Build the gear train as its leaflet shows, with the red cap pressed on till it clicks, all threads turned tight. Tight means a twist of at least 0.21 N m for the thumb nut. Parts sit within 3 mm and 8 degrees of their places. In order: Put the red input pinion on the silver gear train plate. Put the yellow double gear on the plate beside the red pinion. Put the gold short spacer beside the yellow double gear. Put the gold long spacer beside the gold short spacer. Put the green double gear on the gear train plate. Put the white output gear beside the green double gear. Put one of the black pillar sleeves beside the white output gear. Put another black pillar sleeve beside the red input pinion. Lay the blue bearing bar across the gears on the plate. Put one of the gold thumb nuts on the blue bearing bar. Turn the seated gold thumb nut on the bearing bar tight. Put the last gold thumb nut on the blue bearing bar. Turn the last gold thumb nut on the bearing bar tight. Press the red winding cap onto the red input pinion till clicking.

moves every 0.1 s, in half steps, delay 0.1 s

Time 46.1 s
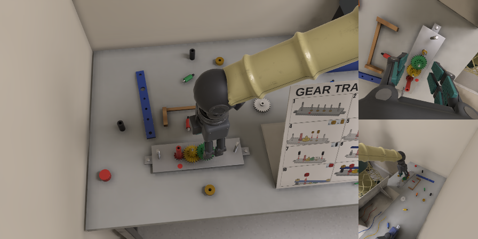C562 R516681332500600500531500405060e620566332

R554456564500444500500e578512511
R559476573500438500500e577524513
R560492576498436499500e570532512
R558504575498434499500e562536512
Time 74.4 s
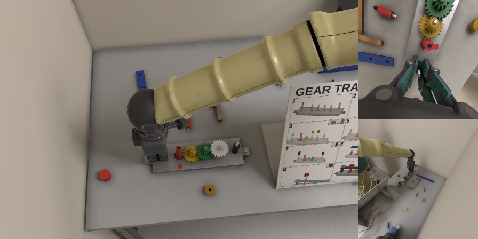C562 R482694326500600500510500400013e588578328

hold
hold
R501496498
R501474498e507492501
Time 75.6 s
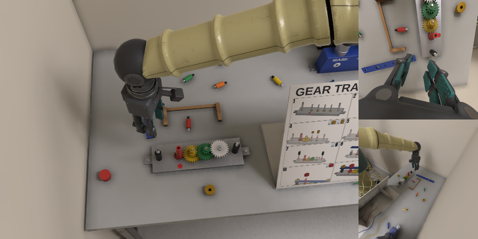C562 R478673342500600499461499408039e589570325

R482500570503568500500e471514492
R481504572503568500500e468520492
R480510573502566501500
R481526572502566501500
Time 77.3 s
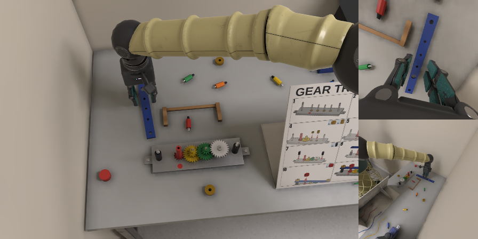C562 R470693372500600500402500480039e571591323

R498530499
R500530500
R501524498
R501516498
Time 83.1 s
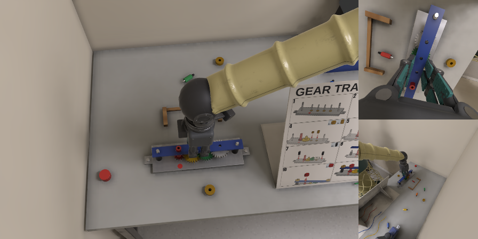C562 R509687329500600501510501401026e612568332

R500502500
R500506500
R500506500
R500506500
hold
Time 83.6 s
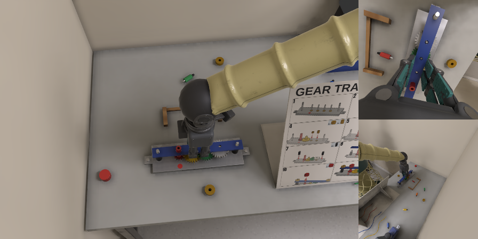C562 R509688329500600500510500401026e612568332

R501502498500500500500
hold
hold
R500500500
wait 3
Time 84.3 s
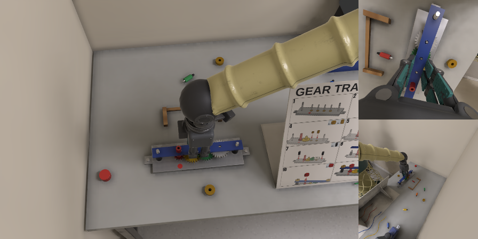C562 R509689329500600500510500401026e612568332

R500500500500500500510
R500500500500500500509
hold
hold
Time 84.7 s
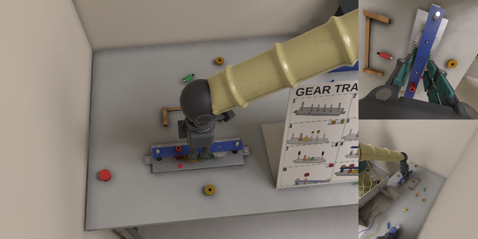C562 R509689329500600500510500401036e612568332

R498490499
R498470499
R503460490500504500500
R512468463500512500500e510468487
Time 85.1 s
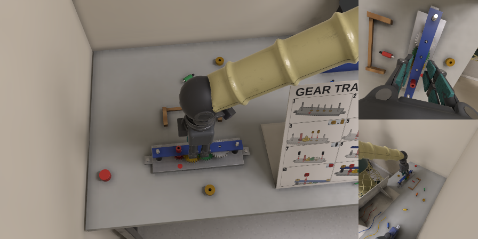C562 R509685329499600500510500400035e612567331

R519486441500522500506e504466485
R524510425500530500500e492470484
R524526422498532499500e481474482
R522534428498528499500e476484486
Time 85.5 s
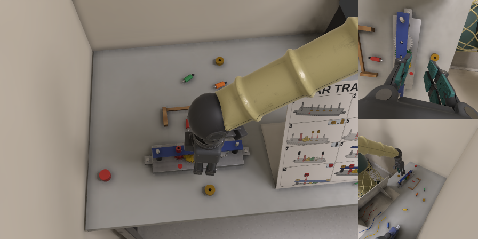C562 R513684315499600501492500400041e613559328

R517532444500520500500e478492490
R513530464
R505524481
R502512491498500499500
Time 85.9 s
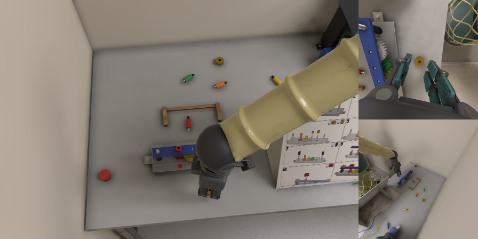C562 R517691305500600501480500402041e608557325

hold
hold
hold
hold
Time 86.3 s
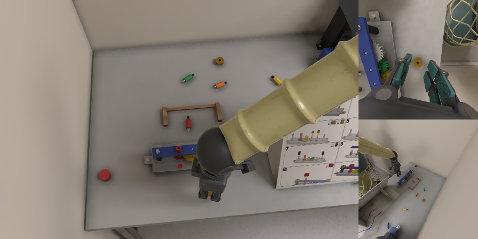C562 R517692304500600500480500402041e607557325

R500512500
R500524500
R500530500
R500528500
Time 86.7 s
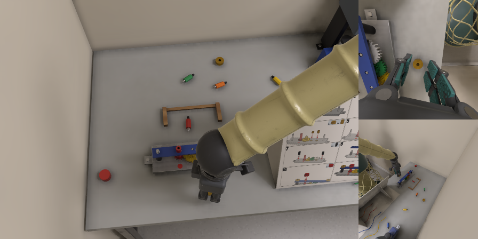C562 R517694304500600500480500402041e606559326

R500522500e492516507
R500516500e498514506
hold
hold
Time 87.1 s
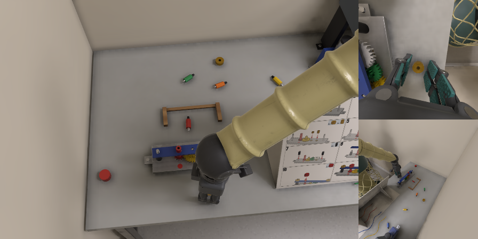C562 R517700304500600500480500402041e604562327

R498498499500500500473
hold
hold
hold
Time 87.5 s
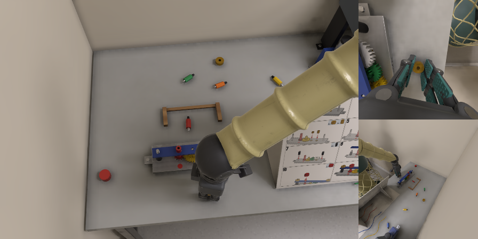C562 R517700304500600500480500402024e604562327

R501500498
hold
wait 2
R502482501
R505462507500502500500
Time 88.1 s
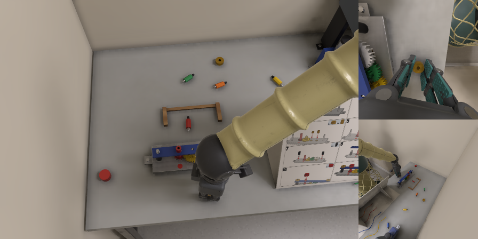C562 R517700304500600500480500402024e604562327

R516450525500512500500e541472497
R529448544500524500500e557472499
R539450560500534500500e567472500
R543454565500540500500e562474496
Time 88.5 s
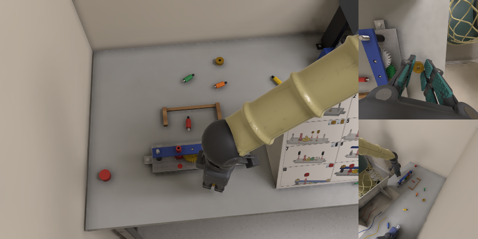C562 R519691308500600500474500404024e612556326

R543454568500542497500e563474494
R544458566500538497500e559478493
R539468560500528500500e551486497
R533482549500518500500e538494500
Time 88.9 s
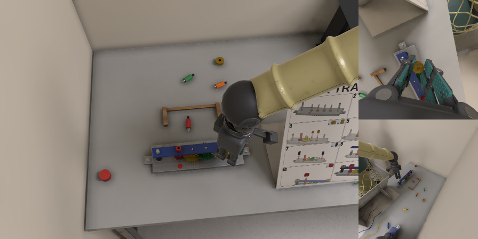C562 R530680324500600499444500417024e627551325

R521500532501508498500e519502502
R507514513501502498500
R500512503
hold
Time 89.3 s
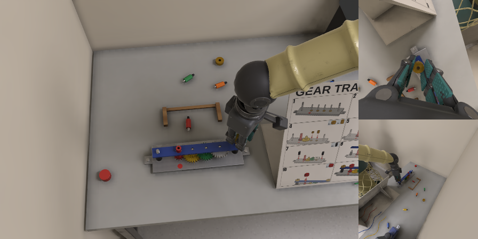C562 R535679332500600499437500423024e632551326

hold
hold
hold
hold
R500502500
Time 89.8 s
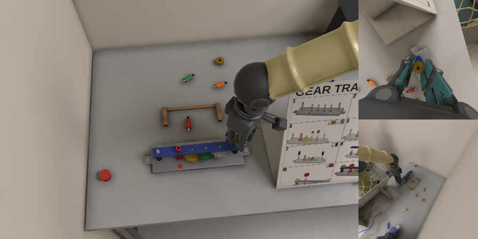C562 R535680332500600500437500422024e632551326

R500506500498500499500
R500510500
R500510500
R500508497
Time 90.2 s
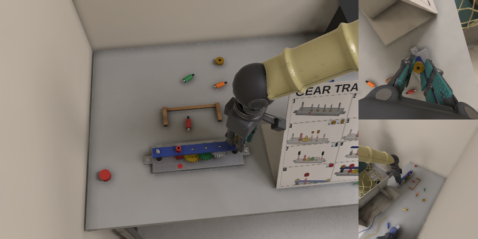C562 R535681332501600499437500422024e631552326

R500508497
R500508500
R500508500
R500508500
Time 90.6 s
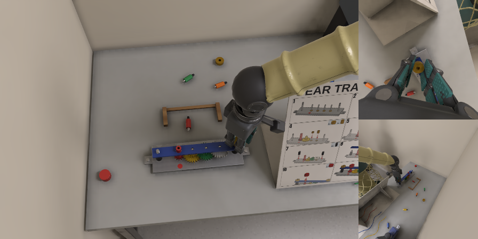C562 R535683332501600499437500422024e630553327

R500508500
hold
hold
R500500500500544500500e489486491
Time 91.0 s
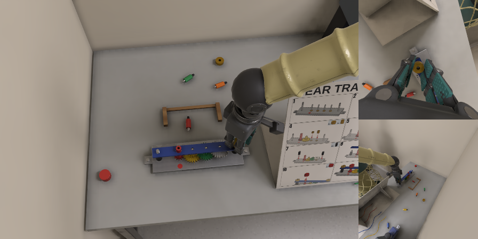C562 R535685332501600499437500422023e629553327

R500500500503586500500e473468479
R500500500503600500500
R500500500501602498500
R500500500501602498500e456458465
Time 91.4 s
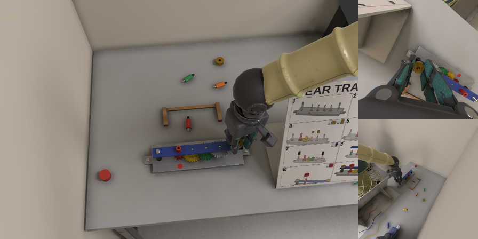C562 R535685332500600499404499472023e625548323

R500500500501602498500
R500500500500600500500
R500500500501600498500e444458455
R500500500501600498500
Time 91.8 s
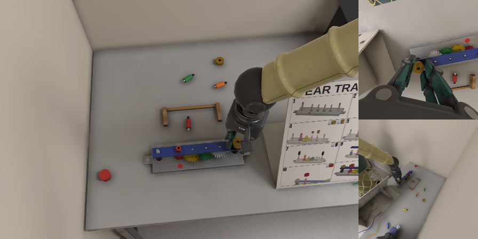C562 R535685332499600498408500539023e615539315

R500500500501600498500e437462447
R500498500501602498500e436466446
R500498500502602497500
R497498500502600497500e433474446
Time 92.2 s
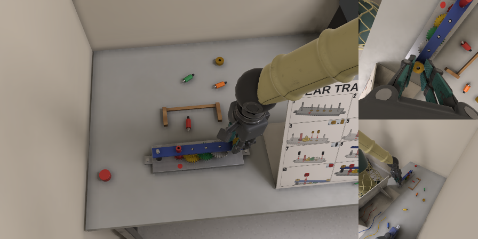C562 R535685332498600499471500596023e603531305

R497498500501592498500
R499498502502558501500
hold
hold
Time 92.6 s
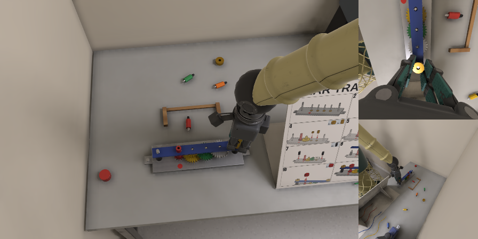C562 R535685332499600500525500597023e591527296

R500500500500500500500
hold
hold
hold
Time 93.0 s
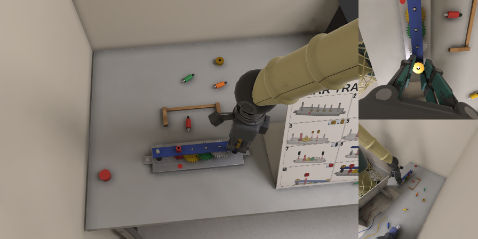C562 R535685332499600500525500597023e591527295

R500500500500498500511
hold
R497498500e489498491
hold
R498498499501498498500
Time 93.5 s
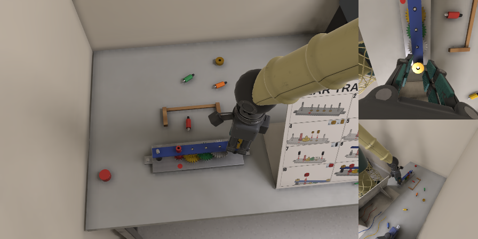C562 R535685332499600500525501597034e590527295

R501500498500470500500e506502505
R501500498500434500500
R502500501500414500500e549514542
R500500500500400500500
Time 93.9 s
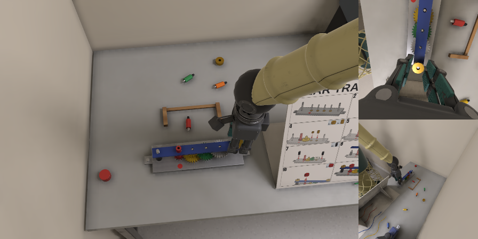C562 R535685332499600500500500600034e592527296

R500502500499390502500e569530558
R500502500497386500500e574536561
R502500501500386500500e569540558
R500500500500386500500
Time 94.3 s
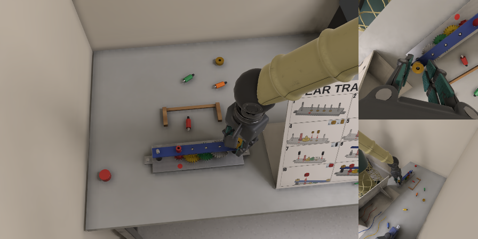C562 R535685332499600499427500569034e606533308

R498500499500388500500e561546552
R500500500500388500500
R502502501498386499500e552550544
R500502500498386499500
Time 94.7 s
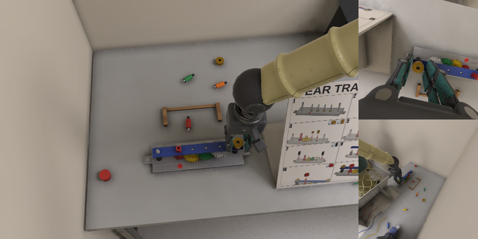C562 R535685332500600499401500489034e619542319

R498500499499402502500e539544531
R498498499499444502500
R500500500500482500479
hold
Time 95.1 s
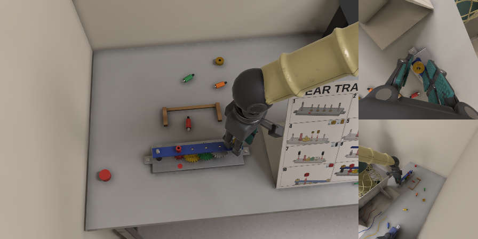C562 R535685332501600499430500429034e628551326

hold
hold
R500500500500516500500
R500500500500560500500e480478484
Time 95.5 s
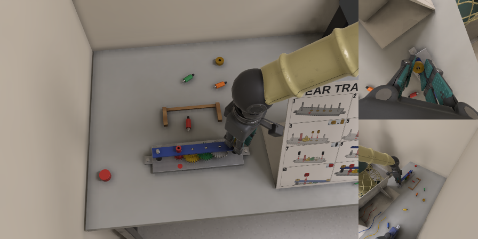C562 R535685332501600499431500428023e627551326

R500500500501598498500e466462473
R500500500501612498500
R500500500501614498500e447450458
R500500500501614498500
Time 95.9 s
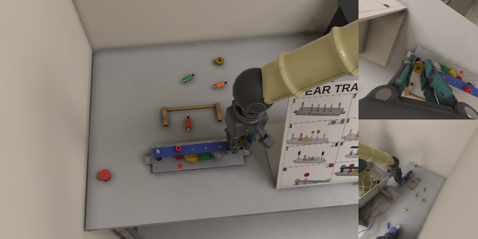C562 R535685332500600498402499482023e621544320

R500500500501614498500e436452449
R498500499501614498500e434456445
R498498499502614497500e429460441
R498498499502614497500
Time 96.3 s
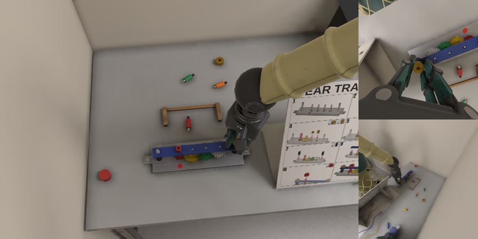C562 R535685332498600498423500564023e608534310

R498498499501614498500
R497498500501612498500e431474442
R497498500501598498500
R497498500501556498500
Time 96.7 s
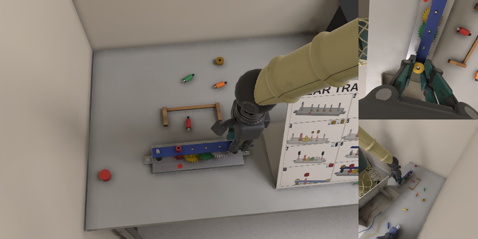C562 R535685332499600499500501600023e593528297

hold
R499498502502502501500
hold
hold
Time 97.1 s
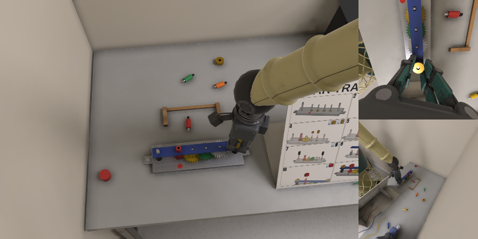C562 R535685332499600500526500597023e588526293

R500500500500500500500
hold
hold
hold
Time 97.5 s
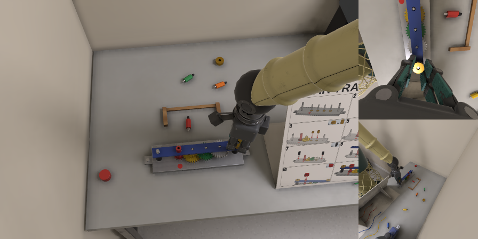C562 R535685332499600500527500596023e588526293

R498500499500498500512
R498498499
R500498500500496500500e492498491
R500498500e492498491
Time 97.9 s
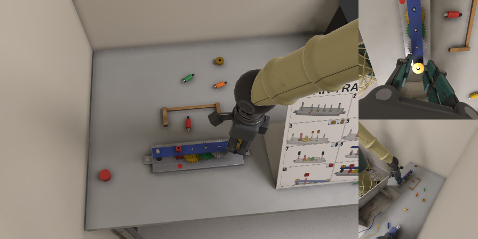C562 R535685332499600500526500597035e588526293

R498498499500492500500e495498496
R500500500500462500500
R502502501500428500500
R500502500500406500500
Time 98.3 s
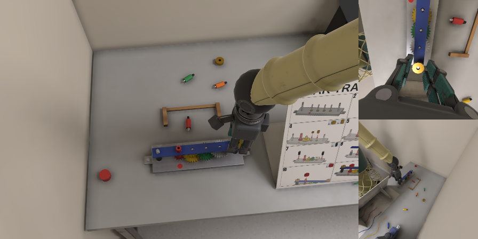C562 R535685332499600500505500600035e588526293

R500500500500394500500e563520553
R500498500500388500500
R502500501499388502500e571532559
R500500500499388502500e571538559
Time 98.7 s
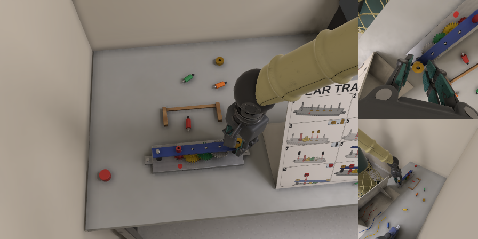C562 R535685332499600499430500572035e601530304

R500502500500386500500e567544556
R500500500500386500500
R498500499498388499500e557548548
R498500499498388499500
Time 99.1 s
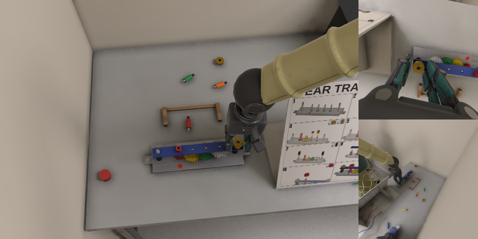C562 R535685332500600499400500493035e615539316

R500502500500386500500e550550540
R500500500500412500500
R500500500500458500500
R498500499500490500479
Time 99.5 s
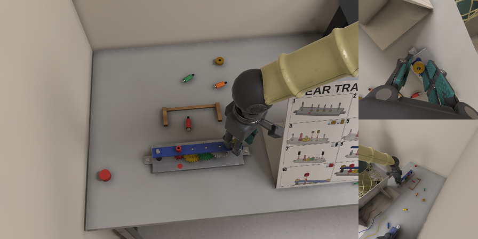C562 R535685332501600499430500429035e625549324

hold
hold
hold
hold
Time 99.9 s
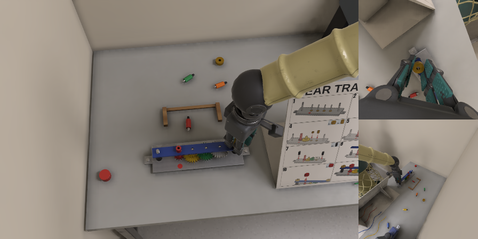C562 R535685332501600500431500428024e625549324

hold
R502500501500526500500
R500500500500572500500e475472480
R500500500500604500500
R500500500501614498500e448452459
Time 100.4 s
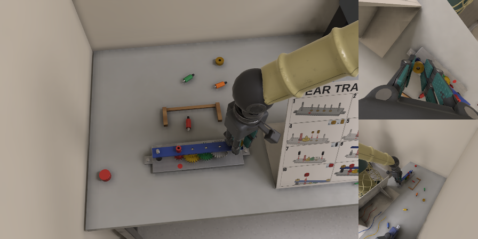C562 R535685332500600498410499457024e623547322

R500500500501616498500
R500500500501616498500e436452449
R500498500501614498500
R500498500501614498500e430460444
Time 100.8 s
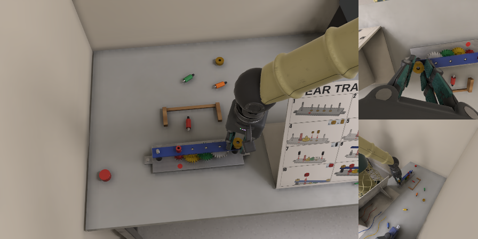C562 R535685332499600498405499532024e612537313

R500498500502614497500
R498498499501614498500e426470439
R498498499501614498500
R497498500501612498500e431480442
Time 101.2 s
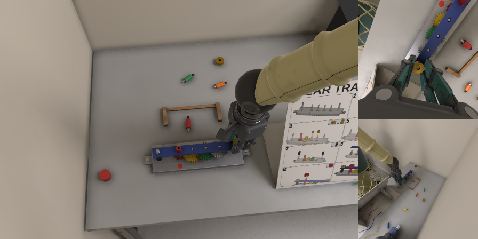C562 R535685332498600499474500597023e597529301

R497498500501586498500
R499498502501542498500
hold
hold
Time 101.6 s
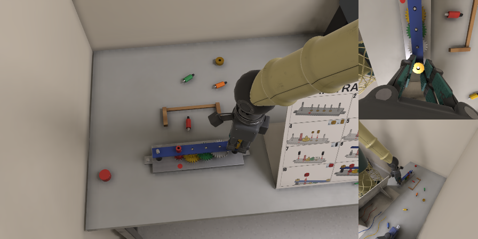C562 R535685332499600500525500597023e586526292

R500500500500500500500
hold
hold
hold
R500500500500498500511
